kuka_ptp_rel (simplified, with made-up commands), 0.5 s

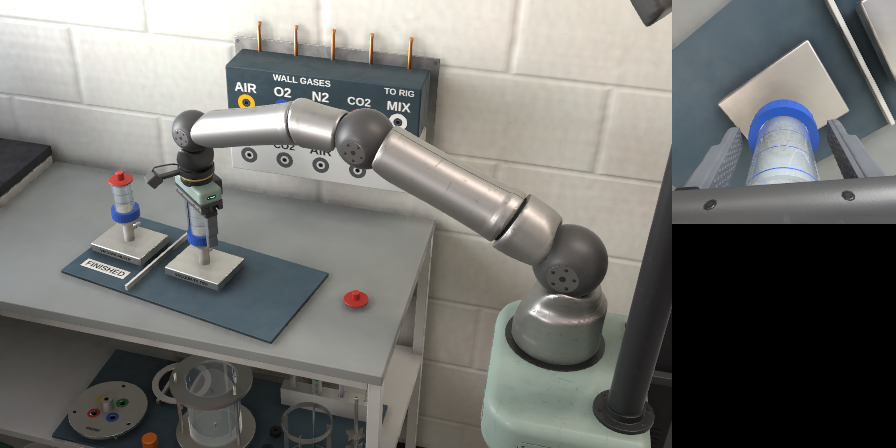R joints 10 63 -6 44 6 73 117, 736 -145 957, 0 0 -100, 76 -65 0, 75. Torso joints 563. Base. Camera 130 1151 1890, 21 -81 -54, -97 -25 1

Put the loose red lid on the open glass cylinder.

PTP_REL {A1 -0.16, A2 -1.06, A3 -0.60, A4 -1.22, A5 0.44, A6 2.31, A7 2.37}
